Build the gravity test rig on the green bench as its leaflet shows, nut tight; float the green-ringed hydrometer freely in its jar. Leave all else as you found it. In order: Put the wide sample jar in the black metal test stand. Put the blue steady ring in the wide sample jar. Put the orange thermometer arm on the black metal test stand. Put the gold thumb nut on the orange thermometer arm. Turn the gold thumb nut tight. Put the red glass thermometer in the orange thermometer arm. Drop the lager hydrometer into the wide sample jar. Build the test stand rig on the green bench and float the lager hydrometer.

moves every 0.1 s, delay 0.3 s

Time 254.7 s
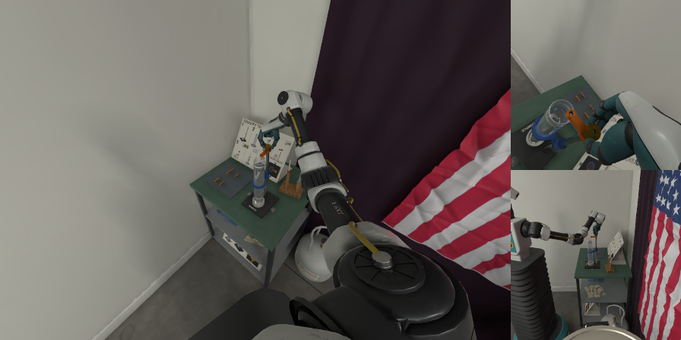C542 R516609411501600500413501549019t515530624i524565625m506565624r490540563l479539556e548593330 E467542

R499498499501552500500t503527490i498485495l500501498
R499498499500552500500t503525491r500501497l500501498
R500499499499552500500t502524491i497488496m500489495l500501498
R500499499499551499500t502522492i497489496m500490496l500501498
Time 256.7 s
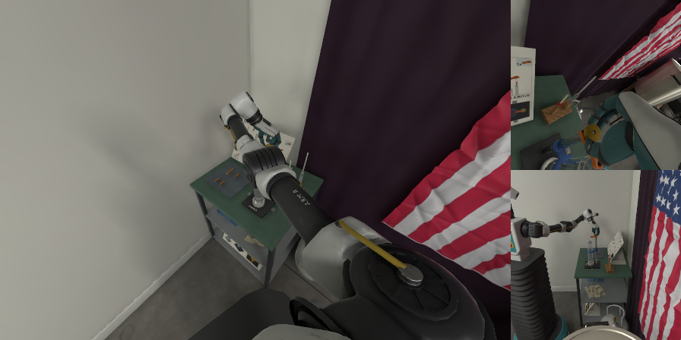C542 R516609411500600499600500497020t514529624i524564625m506564624r490543556l478542551e506573333 E467542

R501498497501477500500t500498500i500502500m500502500
R500498497501474500500t499496500i500504500m500504500
R500499498500469500500m500504500
R500498499500460500500
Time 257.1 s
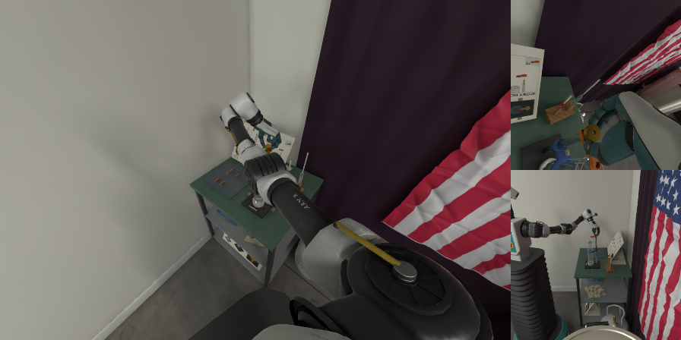C542 R516609411500600500598500519024t515526624i524565625m506565625r490543556l478542551e508582331 E467542

R499499498500453500500t500499500m500502500r500499502l500499501
R499498498500449500500i500501500l500500503
R500498498500449500500r500498506l500499504
R500497499501448500500i500501500r500499504l501497504
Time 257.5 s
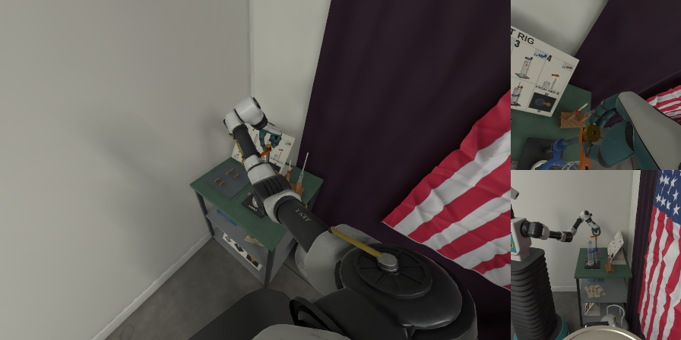C542 R516609411500600500577501563029t514524624i524568625m506568625r490543556l478542551e515598326 E467542

R500498499501448500500r500497504l501498505
R499498498500448500500r500498503
R499498498500448501500r500499503
R499497498500448501500r500500502l500500502
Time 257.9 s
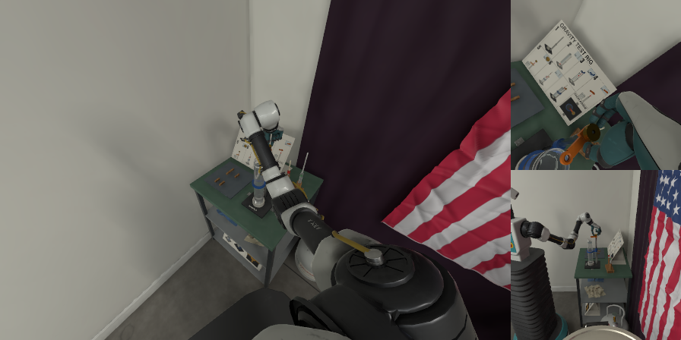C542 R516609411501600500515500599030t514524624i524569625m506569625r490541561l478539556e531606323 E467542

R500497499499448501500r500500502
R500498499499449501500r500501502
R500498499499449502500
R500497499500450501500
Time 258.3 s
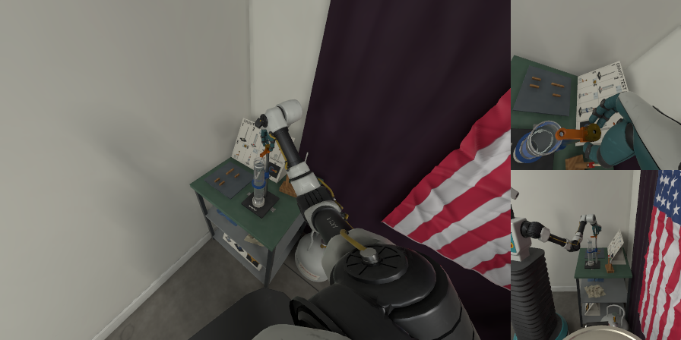C542 R515609411502600500444501583031t514524624i524569625m506569625r490539565l478539559e547601325 E467542

R500497499500455501500
R499497498500466501500
R499497497500476501500
R500497497500481500500
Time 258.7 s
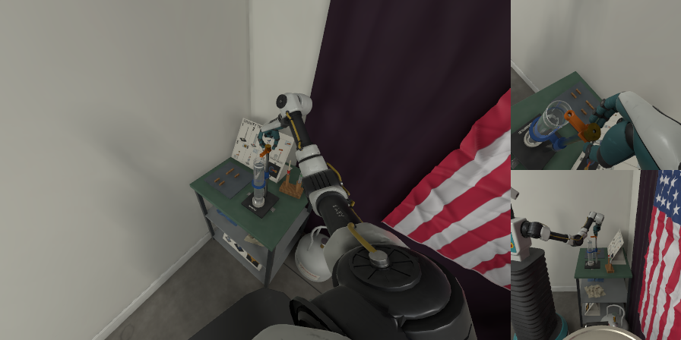C542 R515609411500600500402500522031t514524624i524569625m506569625r490540566l478539560e545588333 E467542

R500498498500482500500
R500498498500482500500
R499498497500487500500
hold
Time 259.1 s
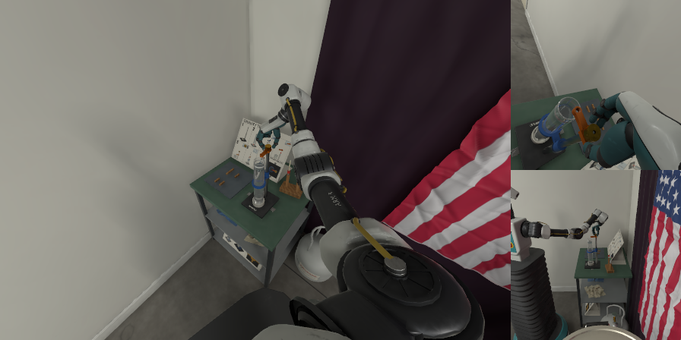C542 R516609411500600500400500497031t514524624i524569625m506569625r490540566l478539560e538577337 E467542

hold
hold
hold
Rt501504500i500497500m501498500
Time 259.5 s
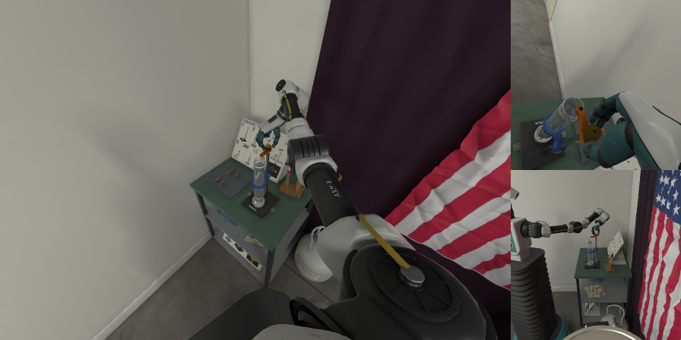C542 R516609411500600500401500486031t514524624i524569625m506569625r490540566l478539560e534568339 E467542

R499498497501503500500t501505500i500496500m501496500
R499498497501510499500t500505500i500496500
R501499497500517499500t500502500i500496500m500496500
R501498497500520500500i499500500m500501500
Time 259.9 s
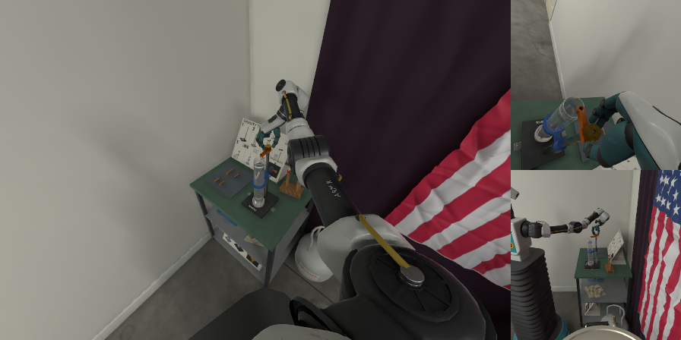C542 R515609411500600500401500487026t515527624i524567625m506568625r490540566l478539560e534570339 E467542

R500498497500521501500t502513496i499494498m499496498r500500499l501500499
R500498497500524501500t504525491i498488496m499489495r500500497l501500497
R499498498500533500500t505532487i498484495m499484494
R499498498500541500500i498484495r500500497
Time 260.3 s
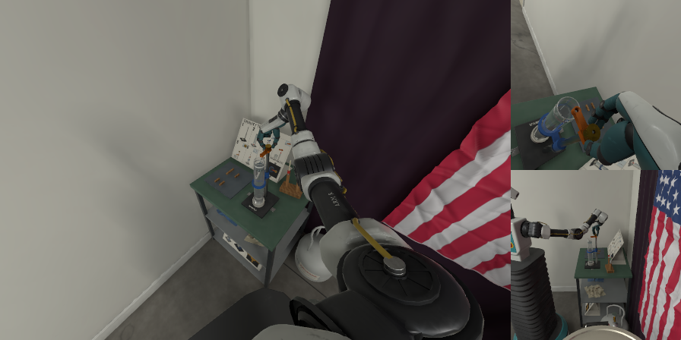C542 R516609411500600500402500517022t514529624i524565625m506566624r490540566l479539559e542584335 E467542

R499498497500547500500t505531487i498483494r500500497l501500497
R499498497500550500500t505530488
R498498498500551500500t505528489i497485495m500488495r500500497
R498498498500552500500t506526490i497486495m500489495r500500497l500500498
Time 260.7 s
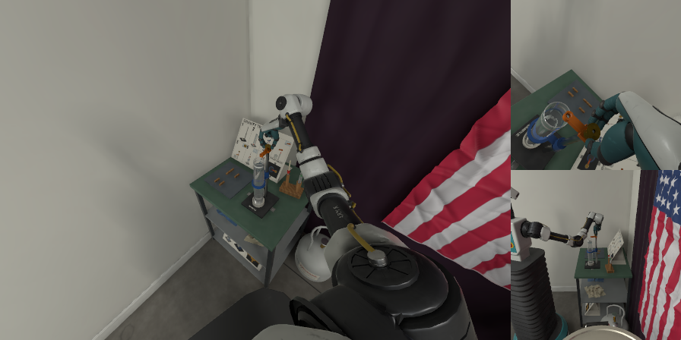C542 R516609411501600500422500563019t514531624i524565625m506564624r490540562l479539556e549596327 E467542

R498498499500552500500t506524491i497487496m500490496l500500498
R499498499500552500500t506522492i498488496m500491496r500501498l500501498
R499498499500552499500t505521493i498489497m500492497r500501498
R499498499499552499500l500501499
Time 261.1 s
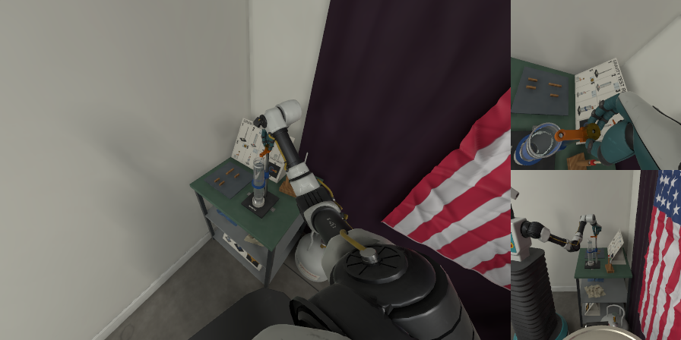C542 R515609411499600500493500600019t514530624i524565625m506564624r491540559l479539553e539605323 E467542

R499498499499551499500r499501499l500501499
R499498499499552499500t504521493
R499498499499551499500
R500498499499550499500t504520493i498490497m500493497r500502499l500501499
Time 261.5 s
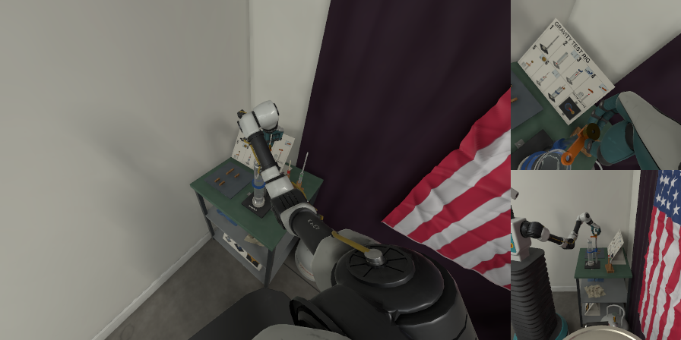C542 R516609411499600500554501584020t515529624i524564625m506564624r490541557l479541552e521603324 E467542

R500498499500543499500
R500498498500534499500
R500498498499528499500t505522493m499492497
R500498499499525500500
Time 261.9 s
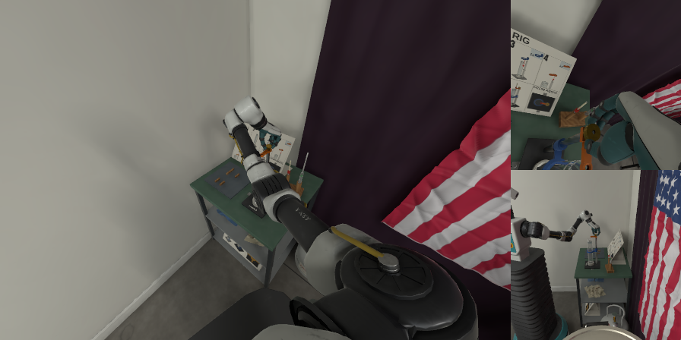C542 R516609411500600501597500526020t514529624i524564625m506564624r490543556l478542551e510589329 E467542

R501498498499517500500t505523493
hold
R501498498499502500500
hold
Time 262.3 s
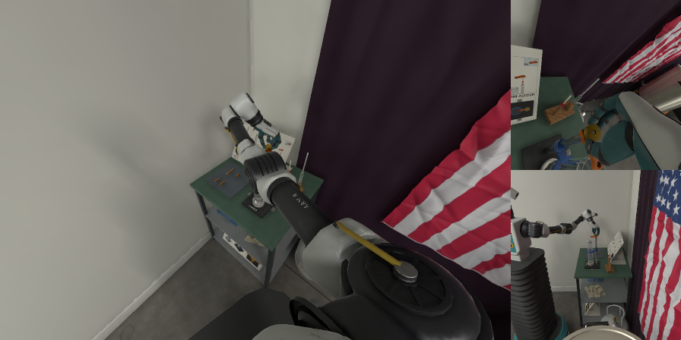C542 R516609411500600500600500498019t514529624i524564625m505564624r490543556l478542551e506574333 E467542

hold
R501498497
hold
Rt506521493
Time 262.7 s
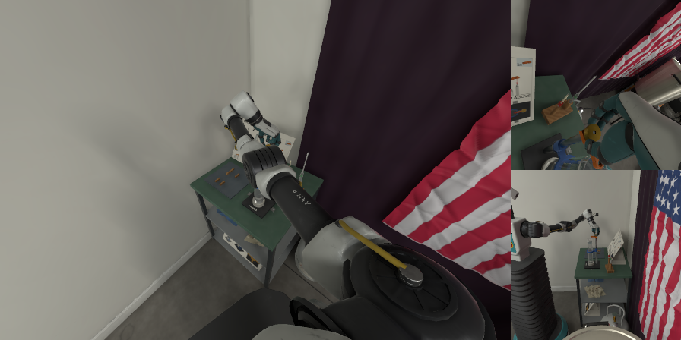C542 R516609411500600500600500496019t514529624i524564625m505564624r490543556l478542551e506573333 E467542

R501498498499495500500t503512497i499495499m500496499
R501498498500485500500t500501500i500499500m500499500
R501498498500476500500t500498500i500502500m500502500
R501498497499472499500t500497500i500504500m500504500
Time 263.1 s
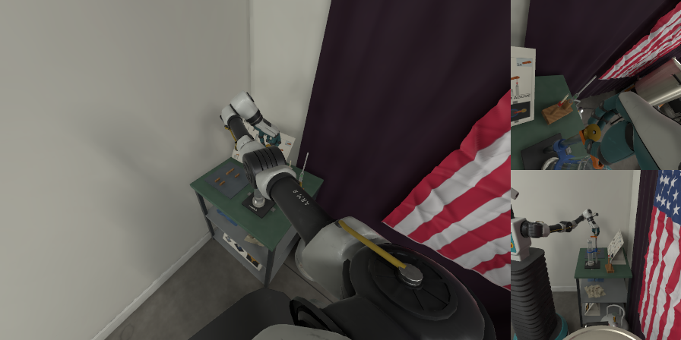C542 R516609411500600500600500501020t514529624i524564625m505564625r490543556l478542551e506574333 E467542

R500498498499469499500t500497500i500504500m500505500
R499499498500461500500m500502500
R499499497500453500500
R500498497500448500500m501500500r500499502l500499501
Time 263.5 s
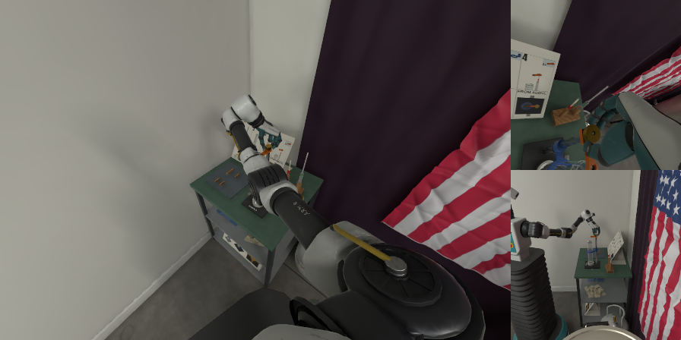C542 R516609411500600500594500535028t514525625i524567625m505567625r490543556l478542551e510590329 E467542

R500497498500446500500i500501500r500497503l501497503
R500497498500445500500t501500500m501502501r500498506l500499504
R500498499500444500500r500499504l500499503
R499498499500444501500r500500503l500499506
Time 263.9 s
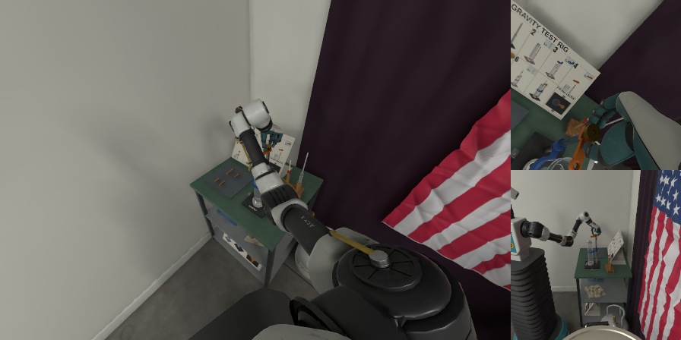C542 R516609411500600500540500592030t514524625i524569625m506568625r490541558l478540553e522603324 E467542

R499497498500444501500r500500502
R499497498500444501500r500500502
R500497498500445501500r500500502
R500497499499446502500r500500502
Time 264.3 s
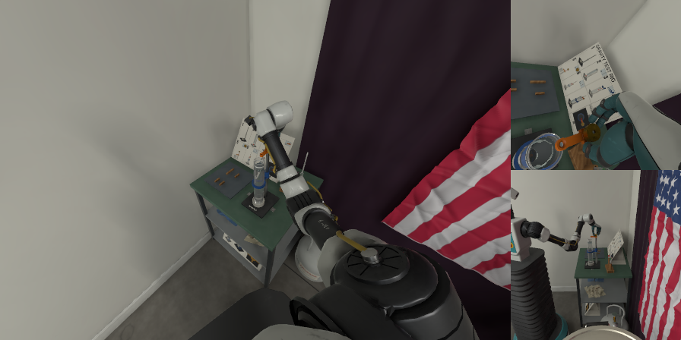C542 R515610411501600500472501596031t515524625i524569625m506570626r490540562l478539558e541604324 E467542

R500497499499451502500r500500502
R499497499500469502500r500500502
R499497498500486501500
hold
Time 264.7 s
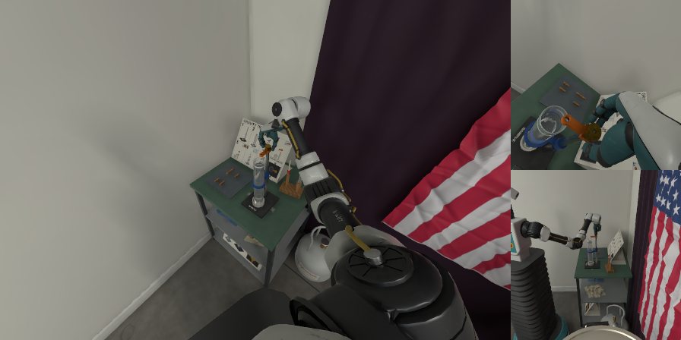C542 R515609411500600500411500545031t515524625i524569625m506570626r490540565l478539559e548594329 E467542

hold
R500498498
hold
hold
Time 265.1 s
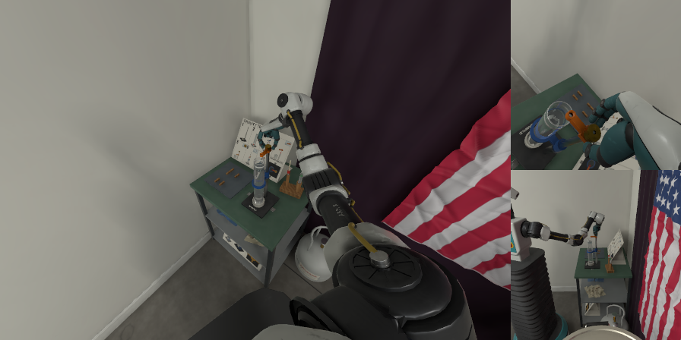C542 R515609410500600500408500540031t515524625i524569625m506570626r490540566l478539559e547591331 E467542

R499498500
R500499500
R500499500
hold
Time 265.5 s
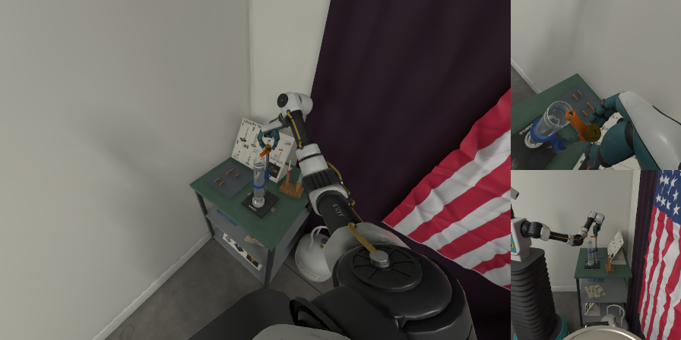C542 R515609411500600500408500540031t515524625i524569625m506570626r490540566l478539559e547591331 E467542

hold
hold
R499497498501501500500t500506500i499495500m500494500
R499498498501506500500
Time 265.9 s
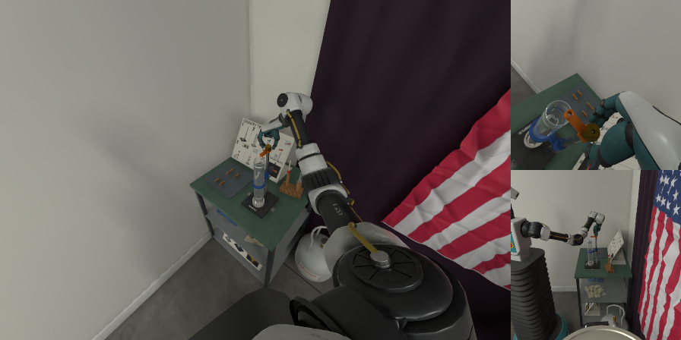C542 R515609411500600500408500540031t515524625i524569625m506570626r490540566l478539559e547591331 E467542

R500498498500522500500t500506500i500495500m500494500
R500498498500540500500t500505499i500499500m500499499
R499498498500549500500t502514496i499494498m500495497r500500498l501501499
R499499498500551500500t503522492i498489496m499491495r500500497l501501497
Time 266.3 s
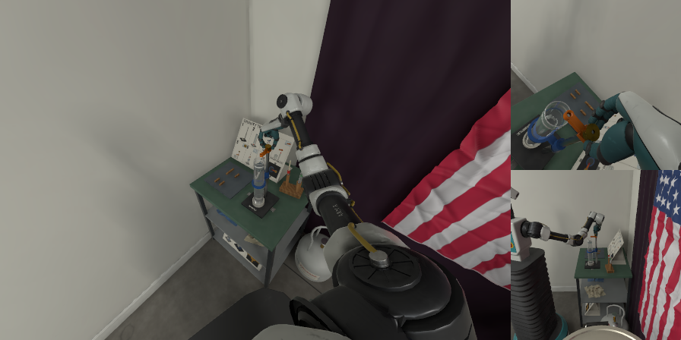C542 R515609411500600500419500558023t514527625i524566626m506564626r490540566l478539559e548594329 E467542

R498498498500552500500
R498498499500552499500t505521493r500500497l501500497
R498498500500551499500t506523492i498488496r500500497
R498497500500552499500t507524491m500493497l500500498
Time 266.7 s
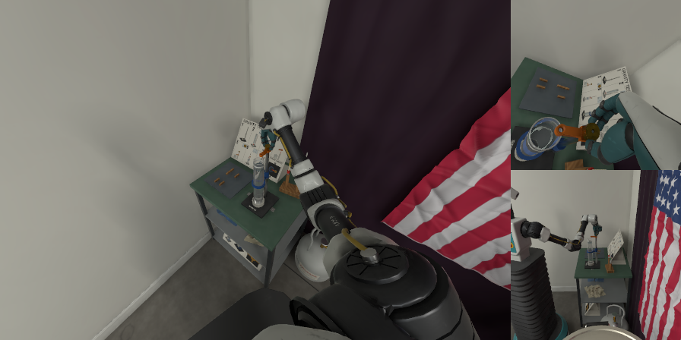C542 R516610411500600500478500597018t512530624i524565625m506562624r490540563l479540557e543604324 E467542

R498497500500552499500m500493498r500500497l500500498
R498497500500551499500m500494498l500500498
R498497501500552499500r500501497l500501498
R498498501500551499500t508523492i498489497l500501498
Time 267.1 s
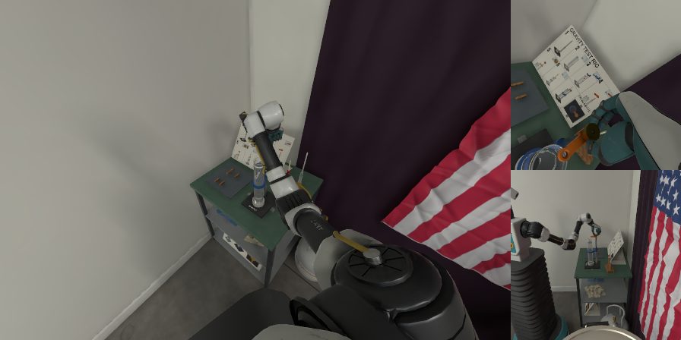C542 R516610411499600499540501592018t512530624i524564625m506561623r490540560l479540554e524604324 E467542

R499497501500547499500
R499497501500542499500t510522493i498491497m500495498r499501498l500501499
R500497501500534500500t511520493l500501499
R500497500500519500500t512519494i498492497m500495498
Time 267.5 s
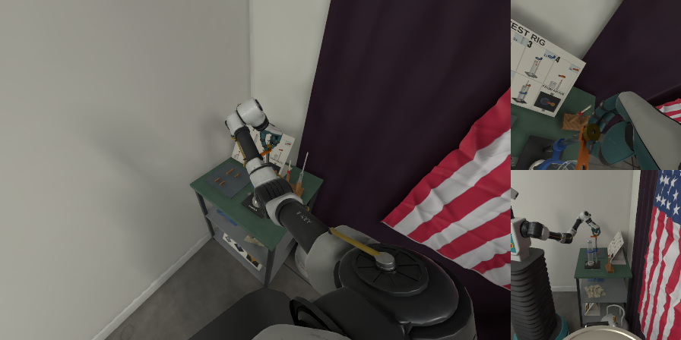C542 R516610411500600500590500544018t511530624i524564625m506562624r490541558l479541552e511592328 E467542

Rr500502499
Rt513520493
Rt513521493i499491497m500494498
R500497500500499500500t512518495i499492498m500495499
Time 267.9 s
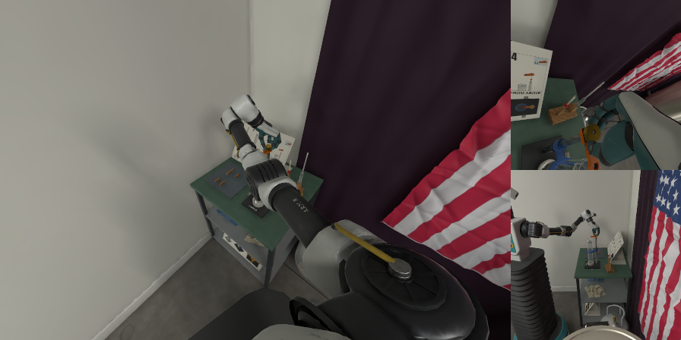C542 R516610411500600500599500514019t510530624i523564625m506562624r490543556l478542551e507582332 E467542

R500497501500488500500t505508498i499497499m500498499
R500497501500473500500t500499500i500501500m500501500r500499500
R500498501500462501500t500497500i500503500m500503500
R500498500500455501500t500496500i500504500m500504500
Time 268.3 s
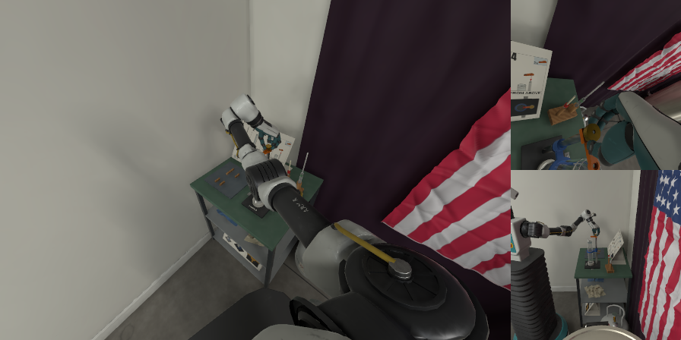C542 R516610411500600500598500520019t511529624i523564625m506563624r490543556l478542551e508584331 E467542

R500498499500450500500i500503500
R501497497500449499500i499500500
R500497497500455500500i500499500
R500497497500473500500t499501500
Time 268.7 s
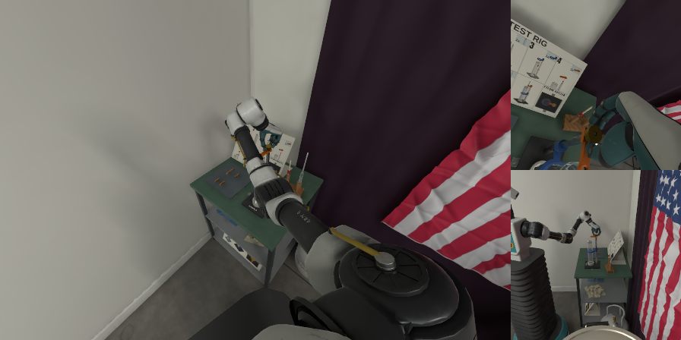C542 R516610411500600500569500572028t511524624i523568625m505567624r490542556l478542551e517600325 E467542

R499498498
R498499499500498500500t502499500i500501500m500501500r500499502l500499501
Rt504499500i500502500m501502500r500498506l501498505
Rt505502501i501500501m501500501r500498510l501498509
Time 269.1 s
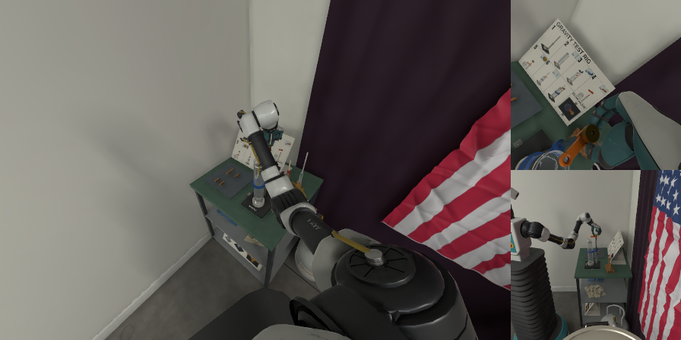C542 R515609411500600500534500594028t510525624i523567625m505567624r490542556l478542551e525605323 E467542

Rt503510501i501492501m501493501
Rt502510498i500497499m500497499r500500503l500500503
Rt503521494i499492497m499492497r500501498l500500498
Rt504531487i498489495m499489494r500500497
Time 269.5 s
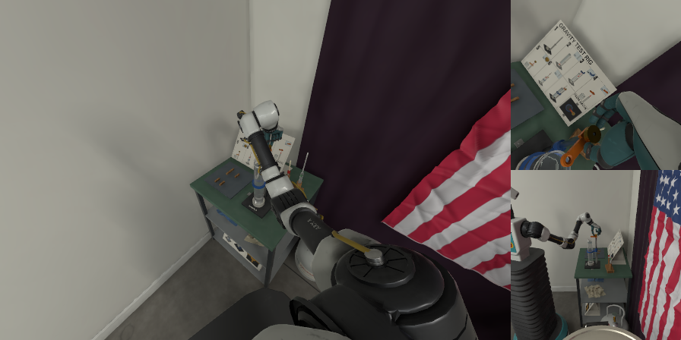C542 R516609411500600500534500594023t514526625i524564626m507565625r490540566l479539559e525605323 E467542

R500498500500509500500i498488496m499488495r500500497l501500497
R500497500500521500500t503531487i498485496m500486495r500500497
R500497500501529500500r500500497l501501498
R501497500501530500500r500500497l500500498
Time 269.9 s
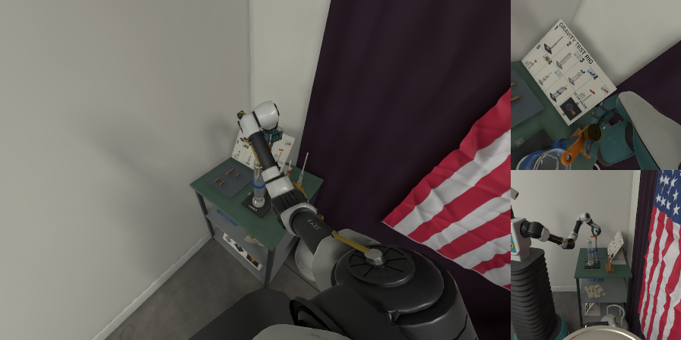C542 R515610411500600499541501591019t514530624i524564624m506563624r490540562l479539556e525604324 E467542

R501497499500531500500t508531487i497488495r500500497l500500498
R502498499500532500500t511532487m499485493l500500498
R502497498500532499500
R501497498500531499500t514532487i498490496r500501498l500501498
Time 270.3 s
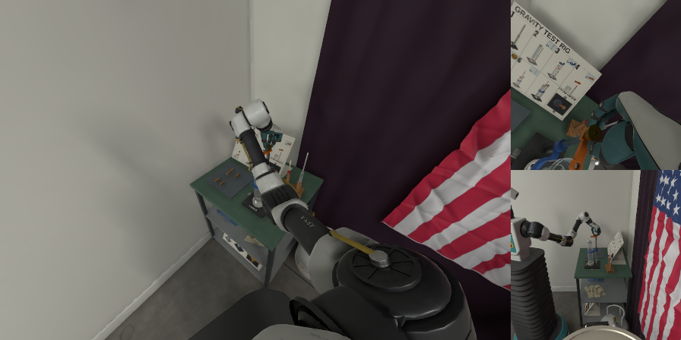C542 R516610411499600500575501566018t508530623i524561624m507564625r490540559l479540554e517599325 E467542

R501497498500531500500
R501497497500531500500
R501497497500523500500t517532487m498484493r499501499l500501499
R501497497500511499500
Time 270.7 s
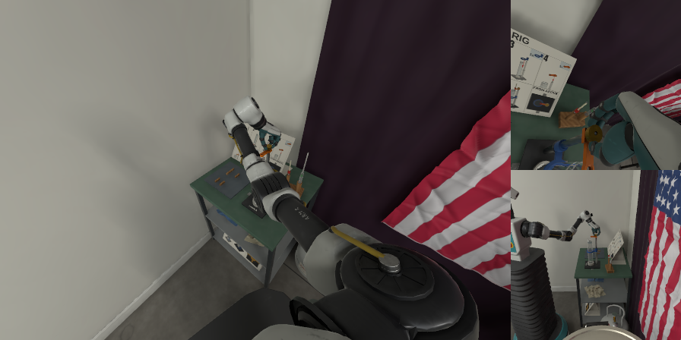C542 R516610411500600500596500529018t506530623i524560624m507565625r490541557l479541552e510589329 E467542

Rt520532487r499502499
Ri497488496
hold
Rt512521493i497491497m500492496
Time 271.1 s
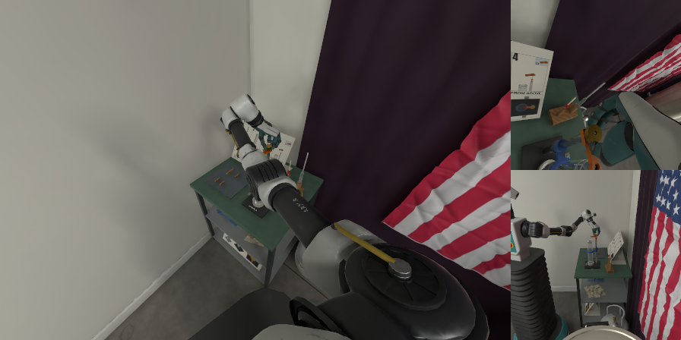C542 R516610411501600500599500515017t508530623i525562624m506562624r490542556l478542551e507582331 E467542

Rt502505499i499498499m500498499r500499500
Rt500498500i500501500m500502500
Rt500497500i501503500m500503500
Rt502493500i501507500m500507500r500500501l500500501
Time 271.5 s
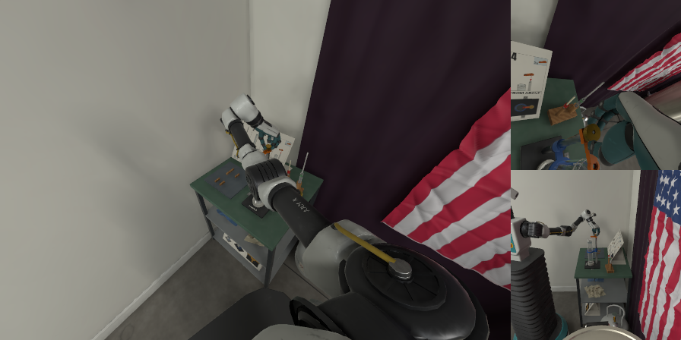C542 R516610411501600500599500515018t508530623i524563624m506563624r490543556l478542551e507582331 E467542

Rt506493501i500508501m500509501r500498503l500499504
Rt508494501i499505501m500505501r500499506l500499503
Rt505499501l501498505
Ri499500500r500500503l501500503
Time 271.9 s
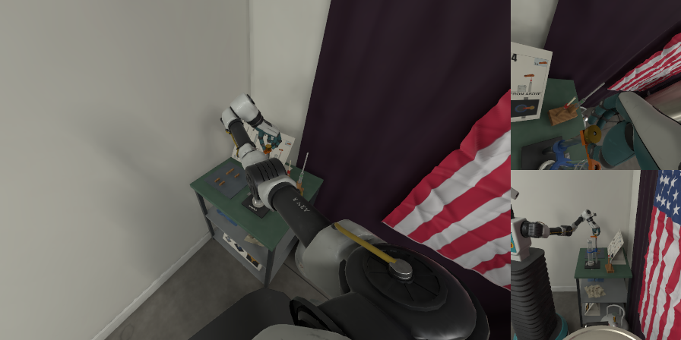C542 R516609411500600500599500515031t509523624i525569625m506569624r490541557l478541552e507582331 E467542

Rr500500502l500500503
Rt501501500r500500502l500500502
Rr500500502
Rr500500502
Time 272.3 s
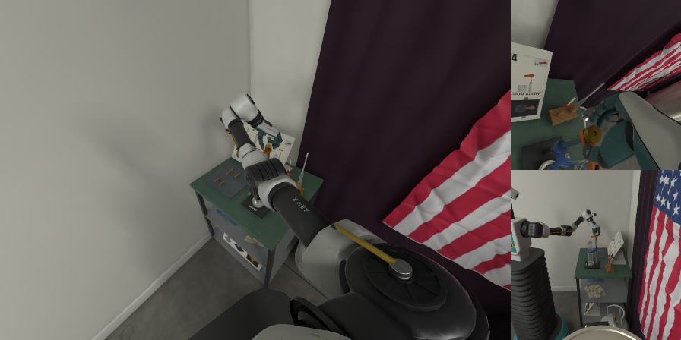C542 R516609411500600500599500515034t514522625i524571625m506571625r490540563l478540557e507582331 E467542

Rr500500502l501500501
hold
hold
R500497497l500499501
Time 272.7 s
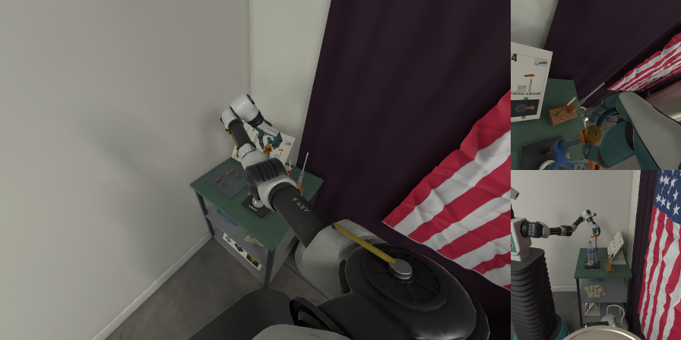C542 R516609411500600500599500515034t515522625i524571625m506571625r490540565l479540559e507582331 E467542

hold
R500498498
hold
hold
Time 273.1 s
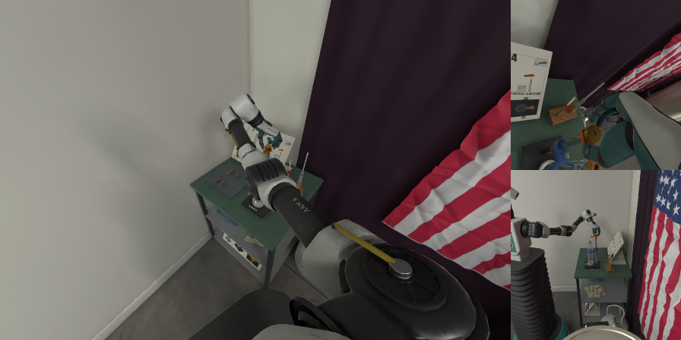C542 R516609411500600500599500515034t515522625i524571625m506571625r490540566l479539560e507582331 E467542

R500493498
R500487498
R500478498
R500473498
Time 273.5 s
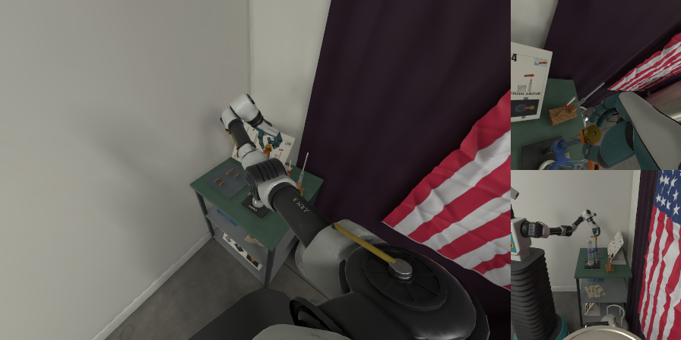C542 R516609411500600500599500515034t515522625i524571625m506571625r490540566l478539560e507582331 E467542

R500475498
R500482498
R500490498
hold
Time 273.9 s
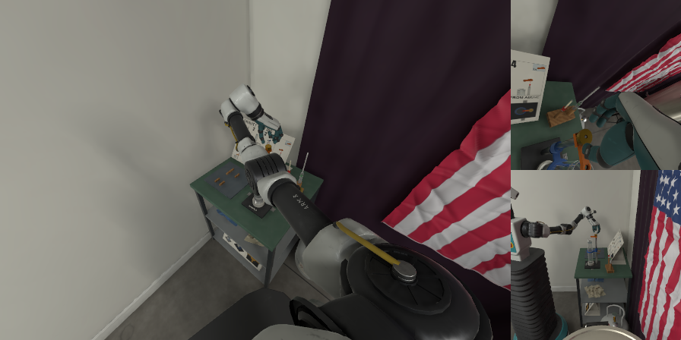C542 R516600411500600500599500515034t515522625i524571625m506571625r490540566l478539560e507577332 E467542

hold
Ri500501500
Rt500497500i499506501m500496498
Rt500486501i497517502m499483487
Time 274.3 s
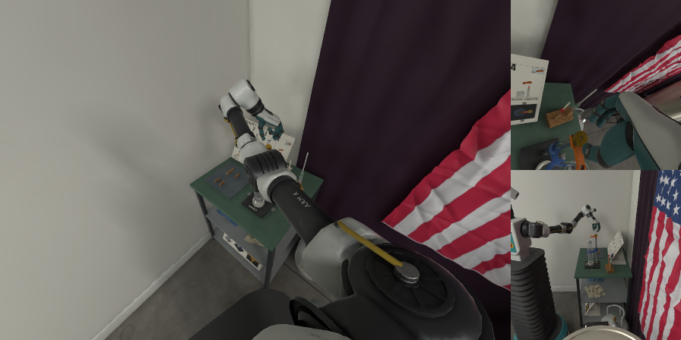C542 R516598411500600500599500515034t515522625i524571625m506571625r490540566l478539560e506576333 E467542

Rt500474500i495524501m499474469
Rt500472499i495527498m500478460
Rt500478497i494518496m501490468
Rm501498480
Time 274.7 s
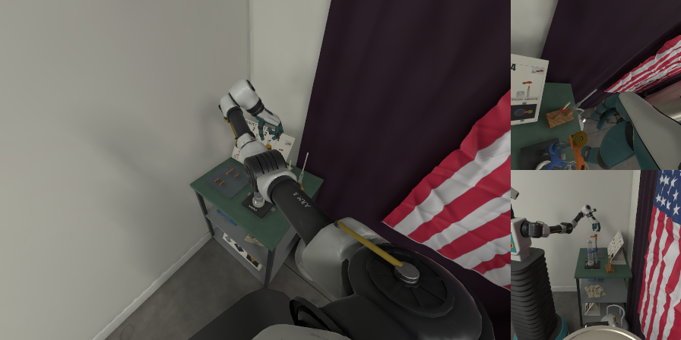C542 R516598411500600500599500515046t515509626i521587627m505553611r490540566l478539560e506576333 E467542

Rt500496499
hold
Rm500500498
hold
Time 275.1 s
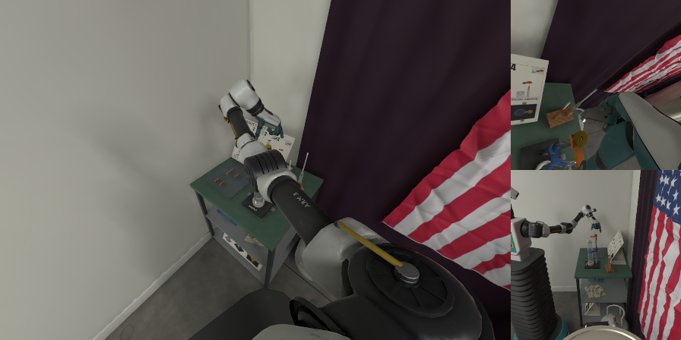C542 R516598411500600500599500515071t515488623i515605624m506543576r490540566l478539560e506576333 E467542

hold
hold
hold
hold
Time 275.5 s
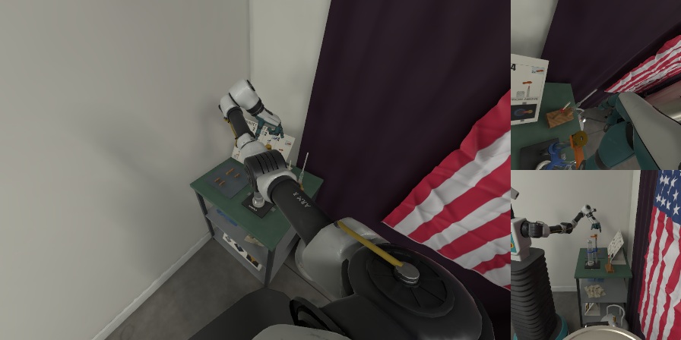C542 R516598411500600500599500515071t515488623i515605623m506543574r490540566l478539560e506576333 E467542

hold
hold
hold
hold
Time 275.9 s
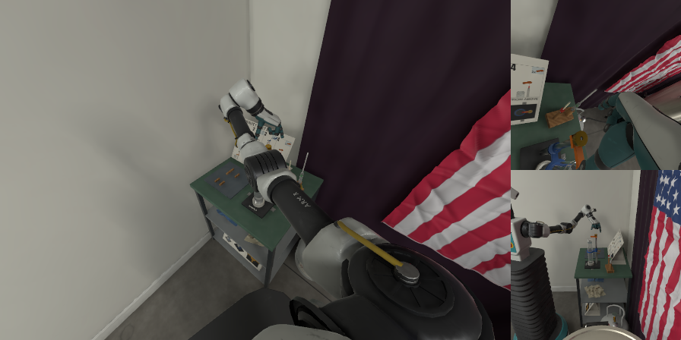C542 R516598411500600500599500515071t515488623i515605623m506543574r490540566l478539560e506576333 E467542

hold
hold
hold
hold
